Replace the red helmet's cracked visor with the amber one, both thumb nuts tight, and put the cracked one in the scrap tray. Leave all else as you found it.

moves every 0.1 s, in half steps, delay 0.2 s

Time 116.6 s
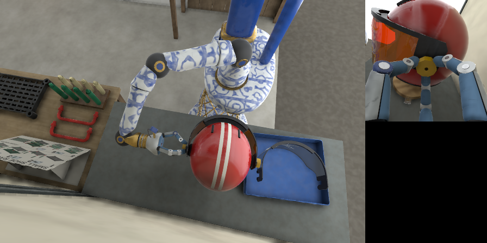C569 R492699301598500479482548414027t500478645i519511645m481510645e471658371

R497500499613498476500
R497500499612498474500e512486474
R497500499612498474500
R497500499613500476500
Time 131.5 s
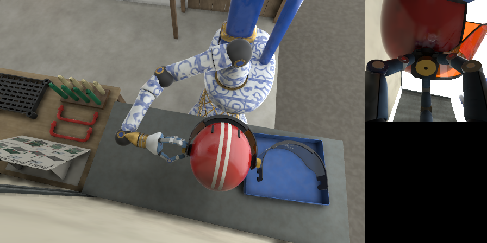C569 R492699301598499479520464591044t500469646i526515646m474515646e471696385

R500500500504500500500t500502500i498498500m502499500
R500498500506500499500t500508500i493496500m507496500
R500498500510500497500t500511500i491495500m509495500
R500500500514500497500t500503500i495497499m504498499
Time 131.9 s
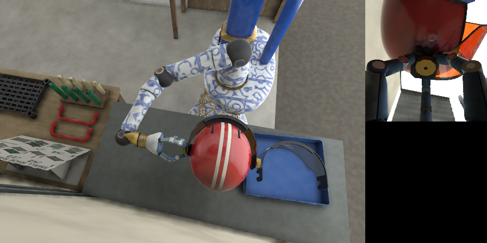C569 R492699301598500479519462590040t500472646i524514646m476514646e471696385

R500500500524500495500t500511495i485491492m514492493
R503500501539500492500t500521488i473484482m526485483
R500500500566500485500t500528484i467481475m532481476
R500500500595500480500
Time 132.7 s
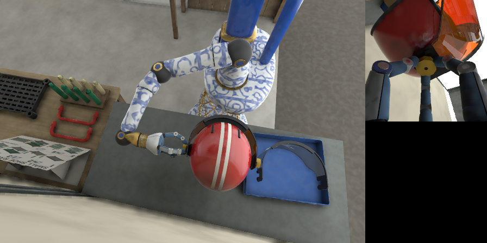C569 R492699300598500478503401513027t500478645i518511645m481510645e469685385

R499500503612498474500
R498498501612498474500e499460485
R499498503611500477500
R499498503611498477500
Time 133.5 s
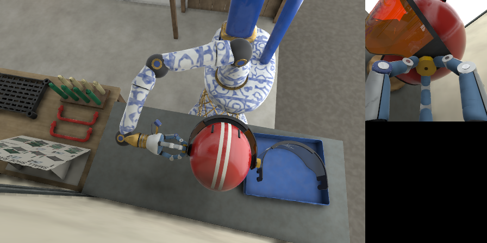C569 R492699301598500479479486403027t500478645i518511645m481510645e469667379

R500498500611498477500
R500498500612498474500
R498498501612500474500e508476476
R497500499610498475500
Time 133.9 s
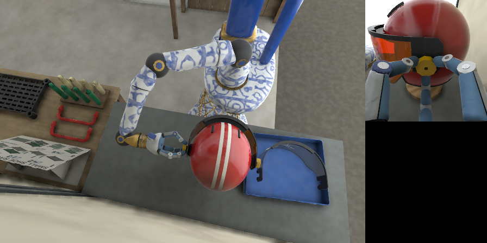C569 R492699301598500479486572432027t500478645i519511645m482510644e470660373

R497500499611498477500
R499500498613498476500
R499500498613500476500e511482477
R499500498612500474500
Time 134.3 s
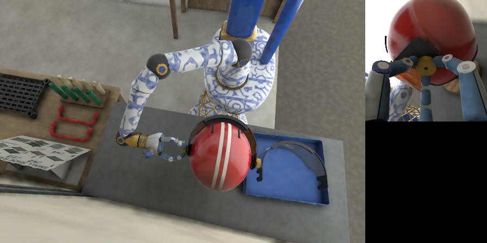C569 R492699301598500479499600496027t500478645i519511645m482510644e473655368

R497500499612500474500
R497502499612498474500
R497502499610498475500e509494482
R497502499612498474500e503500496
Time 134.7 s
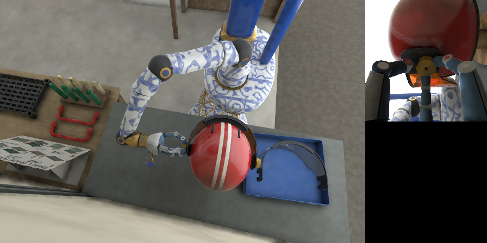C569 R493699301598500479515570569027t500478645i519511645m482510644e476651363

R499502498613498476500e499502503
R497502499613498476500
R497502499612500474500
R497502499604500476500
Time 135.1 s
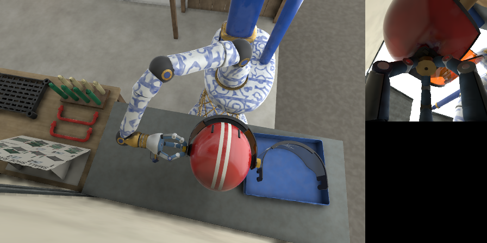C569 R493699301598500479521495598027t500478645i519511645m482510645e476651362

R497502499566498485500
R497502499526498494500
hold
hold
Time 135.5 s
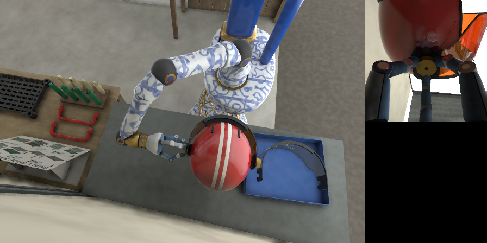C569 R493699301598500479518446582027t500478645i519511645m482510644e479649358

R500500500500500500500
hold
Ri468479476m531485478
hold
Rt500522489i472482481m527487483
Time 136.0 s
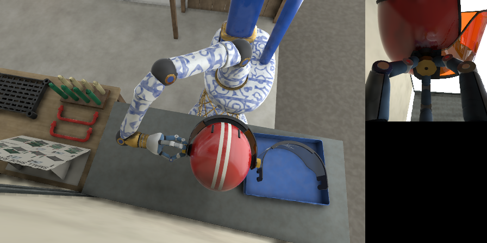C569 R493699301598500479518446582027t500478645i519511645m482510644e479649358

R498502501496500500500t500509496i487491494m513494494
R498502501494502501500t500499500i500500501m500500501
R498502501490502503500t500499500i501500500m499500500
R498502501487500504500t500499500i502500500m500501500
R499502498478500506500t500499500i502500499m500501499
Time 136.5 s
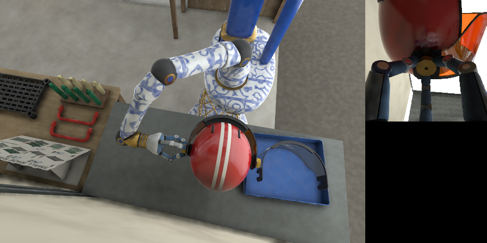C569 R492699301598500478519449584031t500476645i520512646m480511646e478649358

R500500500468500507500t500497500i503501500m499502499
R500500500442500513500t500498500i503501500
R500500500416502519500i502501500
R501500502401502521500m501501499
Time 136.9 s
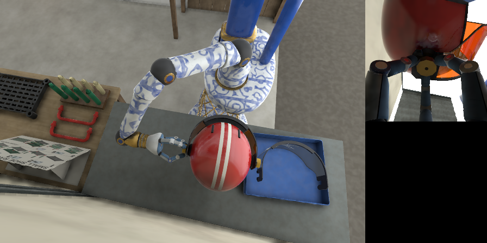C569 R492699301598500479520474594037t500473645i523513646m477512645e477650360

R501498502395500522500
R500500500395500522500t500499500i501501500m498501500e487516528
R500500500395502522500t500498501i502501501m497501502
R500498500396502524500
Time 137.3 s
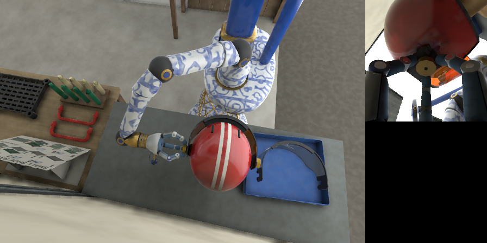C569 R492699301598499479518548586038t500473645i524514646m477513645e475653364

R500498500396502524500t500498501m498501502
R500500500395502522500t500498500i501501500
R500500500397500521500t500498500m499501500e488526526
R500500500396500524500
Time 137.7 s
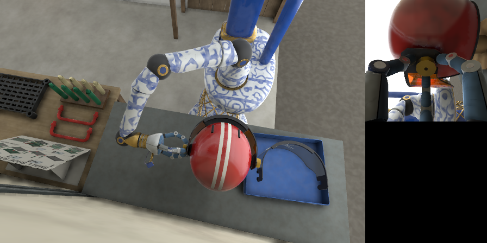C569 R492699301598500479506596528043t500471646i526515647m474515647e472656369

R500498500396502524500
R501498502395502522500
R498500501397500521500
R500500500395500522500e491536522
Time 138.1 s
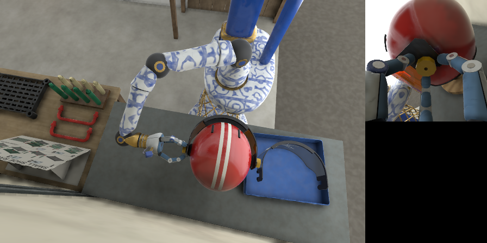C569 R492699301598500479490589455045t500470646i526515646m474515647e470661375

R500500500395500522500
R500498500395502522500
R500500500396502524500
R501500502398500523500
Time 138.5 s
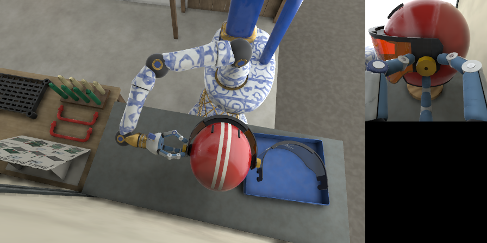C569 R492699301598500479480530407045t500470646i526515646m474515647e468668379

R500500500395500522500e499542516
R500498500395500522500
R498498501395502522500
R500500500395500522500
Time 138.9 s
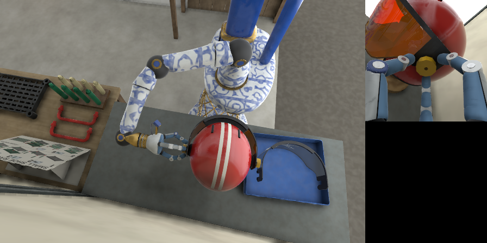C569 R492699301598501479482455413045t500470646i526515646m474515647e468676383

R500500500395500522500e504548509
R500500500398500523500
R500498500397502521500
R500500500395502522500
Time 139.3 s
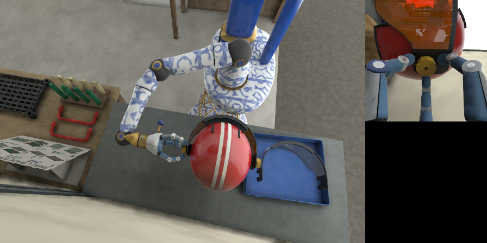C569 R492699301598500479494405469045t500470646i526515646m474515647e469685385

R500500500400500522500e505524502
R500500500432500515500
R500498500470500506500
hold
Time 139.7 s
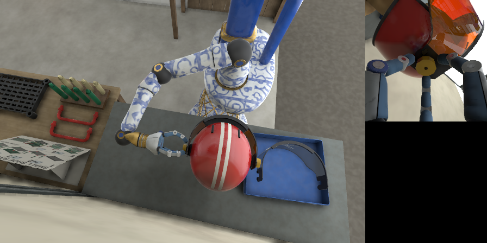C569 R492699301598500479508406534045t500470646i526515646m474515647e470690385

hold
R500500500504500500500t500501500i499499500m501499500
R500500500508500498500t500506500i494496500m506496500
R501500502510500497500t500511500i490494500m509494500
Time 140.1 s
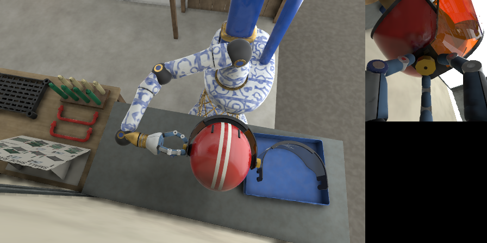C569 R492699301598500479508407537044t500470646i526515646m474515647e470691385

R500500500514500497500t500503499i496497498m505497498
R500500500524500495500t500512495i484491492m516491492
R502500499538500491500t500521489i474485483m528484482
R500500500565500486500t500522489i474486484
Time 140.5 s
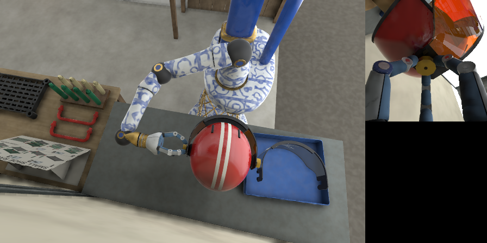C569 R492699301598500479505403522030t500477645i519510645m480512645e469689385

R498500501589500481500t500523488i472485482m528483481
R499500503600498478500t500520491i475487485m525485485
R499500503605498478500t500522489i472485482m528483482
R498498501605498478500t500525486i469483478m531481477
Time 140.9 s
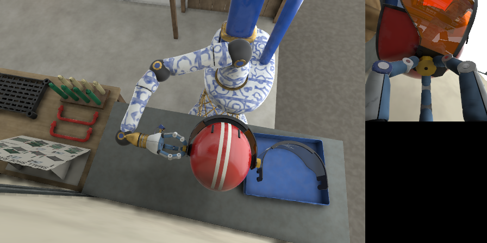C569 R492699300598500478493405469028t500478645i519511645m481511645e468682385

R500498500605500478500t500526485i468482476m533481475e498462487
R500498500605500478500i468482477m533481476
R498500501605500478500
R498498501604498476500
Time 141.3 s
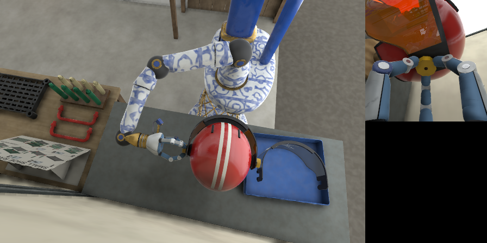C569 R492699300598501479481455413027t500478645i519511645m481511645e468673382

R498498501604498476500
R498498501605498478500e506472484
R498498501605500478500
R498500501605500478500
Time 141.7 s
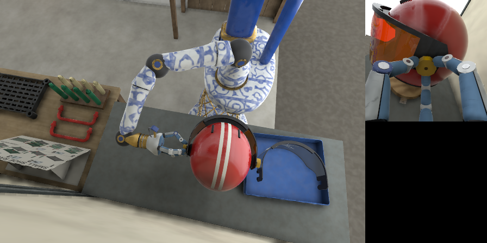C569 R492699301598500479480530407027t500478645i518511645m481511645e469666378

R500500500604498476500
R500500500604498476500
R498500501605498478500
R497500499605500478500
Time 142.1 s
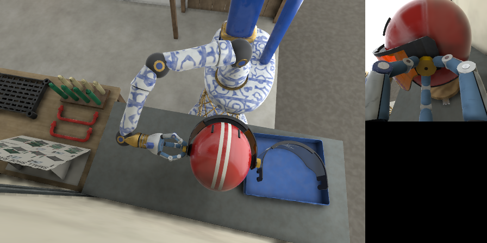C569 R493699301598500479493593463027t500478645i519511645m481511645e471660373

R497500499604500476500
R497500499604498476500e511486477
R497500499602498477500
R497500499603498479500
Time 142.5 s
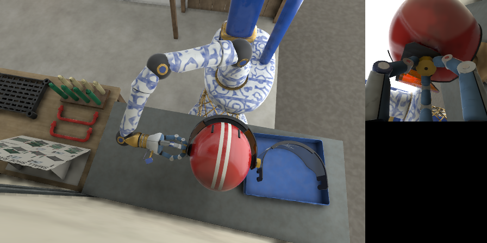C569 R493699301598499479507596529027t500478645i519511645m481511645e473655368

R497500499605500478500
R497502499606500475500
R497502499604500476500e505498487
R497502499604498476500e502502495
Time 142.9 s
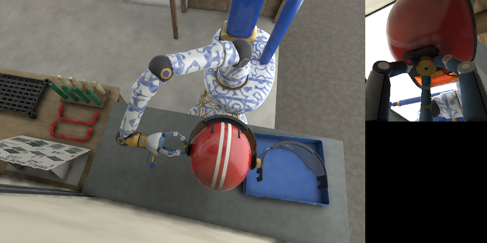C569 R493699301598500479519548586027t500478645i519511645m481511645e476651362

R497502499604498476500
R497502499605498478500
R498502501599498479500
R498502501562500485500
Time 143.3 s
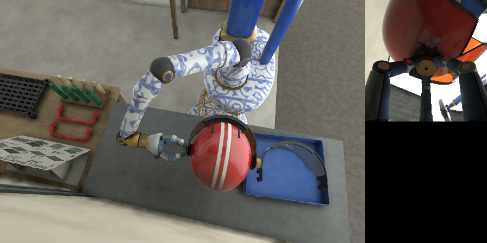C569 R493699301598500479520464591027t500478645i519511645m481511645e478650360

R497502499524500495500
hold
hold
R496502500t500520490i475485484m526485483
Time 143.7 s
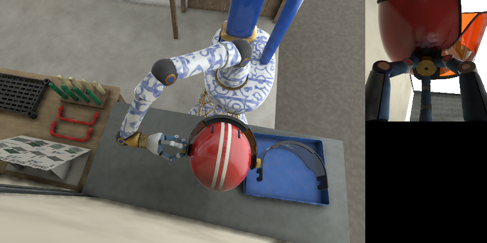C569 R493699301598500479518446582028t500478645i519511645m481511645e479649357

R494502501t500507497i491494496m510494496
R492502502t500499500i500500501m500500501
R487502502496502500500t500499500i501500500m499500500
R466500508480506510500t500499499i501501499m499500499
R445492511464510522500t500498500i501500499m499501499
R442470499451512537500t500496501i503502500m496503500e493474532
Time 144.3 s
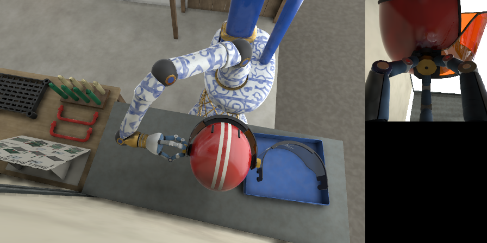C569 R489699301597501477521451585032t500477645i521512646m479512646e478650359

R455444480445508551500t500495502i504502501m495503501e507444528
R483422460443498561500t500496501i504502501
R507412446445490565500t500497501
R522410440449482565500t500498500m498501500
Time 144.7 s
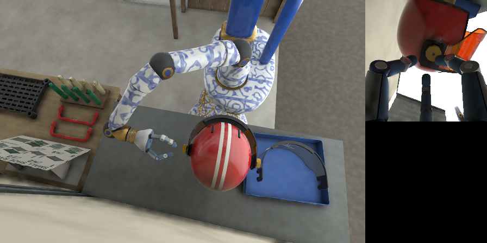C569 R480689297592523469533496594040t500472646i524514646m475514646e479640363

R527414440452476566500i502501500
R535426443456470566500t500499500
R543438448462466563500
R551452455466460563500
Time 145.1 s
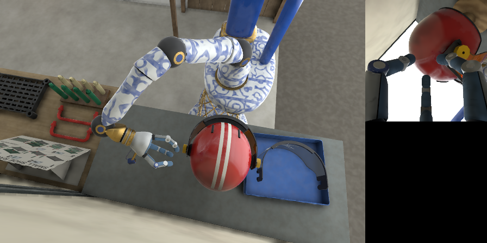C569 R484674286581550470512536592044t500470646i526515646m474515646e491622361

R556464459470454561500
R562474463475450559500
R566480466480446559500
R569484469483442557500
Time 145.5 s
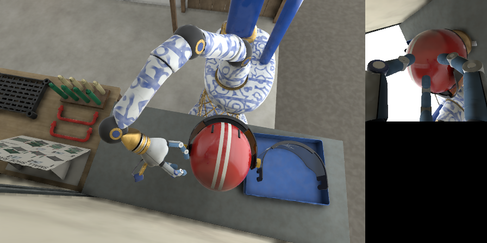C569 R494665277560576476464552577045t500470646i527515646m473515646e505611357

R569486469487440555500
R568490471492438553500
R569490473497436553500
R571492477500436551500e556490477
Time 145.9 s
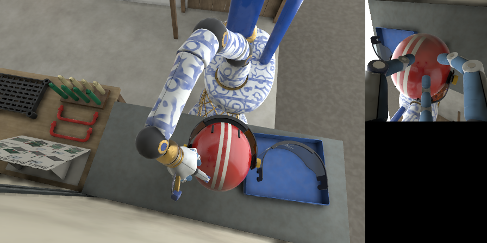C569 R508662270533594487418535546045t500470646i527515646m473515646e520605353

R574496479504434549500
R574500484508432547500
R575500486512432548500
R574502488517434548500
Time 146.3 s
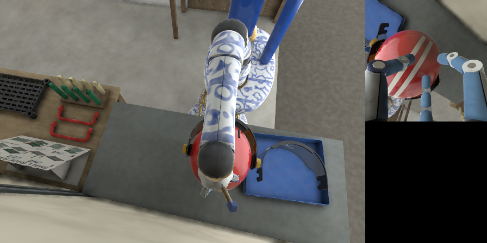C569 R522661266501600496400501500045t500470646i527515646m473515646e532603349

R574508493520436546500
R576512496526436545500
R577512498531438545500
R577514498534440546500
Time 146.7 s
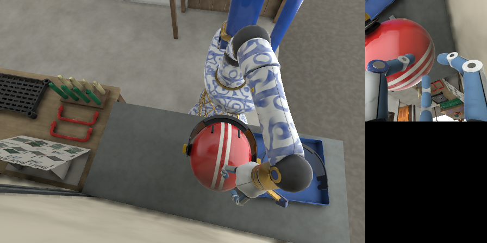C569 R539662264463593502421470447045t500470646i527515646m473515646e545605343

R576516501537442544500
R573520504543446543500
R571526508550450543500
R562536514556458542500e582554467
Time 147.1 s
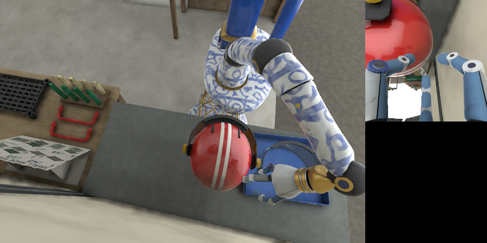C569 R552665264437578503457468415045t500470646i527515646m473515646e560611335

R557546521560462542500e597556480
R549558527564468540500e601560489
R542566535568474540500e601568493
R534574541571482537500e596576496
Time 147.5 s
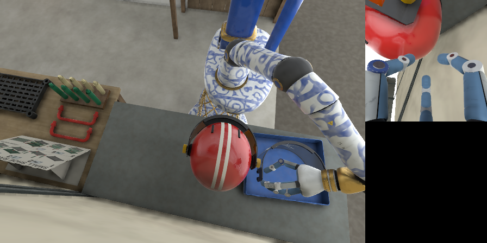C569 R565672268415553507492500400045t500470646i527515646m473515646e579623331

R531580545573488536500e591588500
R526580545571496532500e580598499
R523576542567500528500e575600508
R517562534554502520500e568590516
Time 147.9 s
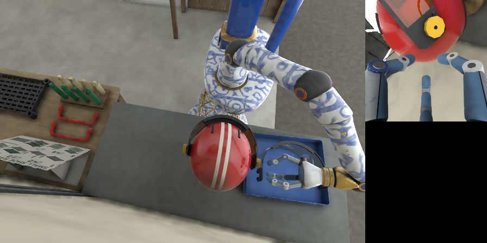C569 R573689278403517516495554416045t500470646i527515646m473515646e598641330

R512544525538504515500e554576520
R506522513520504508500e528546511
R502508504e508518503
R498500501502500499500
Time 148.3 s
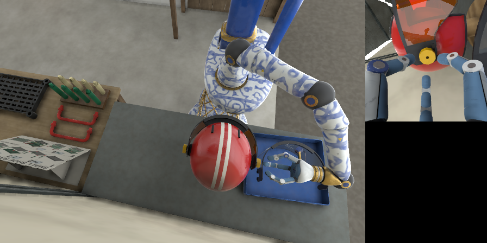C569 R575698283402500521486575435045t500470646i527515646m473515646e608656334

hold
hold
R497498499522500494500
R495498498548500488500
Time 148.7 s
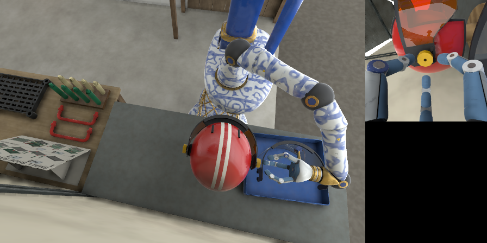C569 R575699284402500521486576436045t500470646i527515646m473515646e608656334

R490498498568500485500e495492498
R490498498580500481500e496494497
R491498500583500479500e494492496
R491498500582500480500e491490495
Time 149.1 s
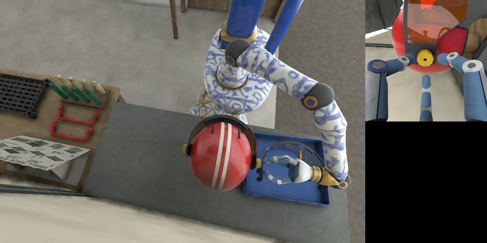C569 R574698283402500521493594468045t500470646i527515646m473515646e607655333

R491498500576500483500e490492494
R491498500573500485500e492496493
R492500502570500484500e504498503
R494498501565500484500e515502513
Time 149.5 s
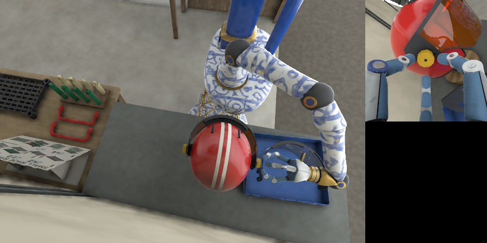C569 R572698283402500521506597525045t500470646i527515646m473515646e605653332

R495498503560500486500e520504517
R494500501556500488500e515506513
R494500501554500487500e508502507
R494500501551500486500
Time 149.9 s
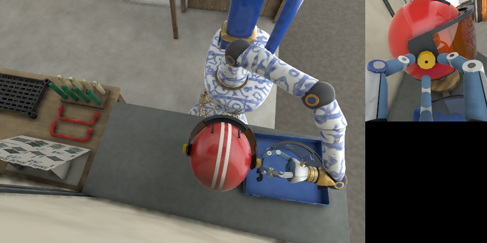C569 R571698283402500521515570570045t500470646i527515646m473515646e608654334

R495500503549500487500
R494500501548500490500e499496503
R494498501548500490500
R496498502548500490500e501498502
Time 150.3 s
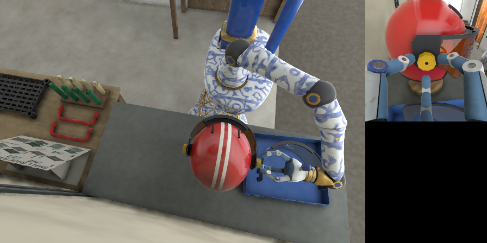C569 R570698284402501521520543588045t500470646i527515646m473515646e608653334

R494500501548500488500
R494500501548500488500
R494498501550500489500
R495500503550500489500
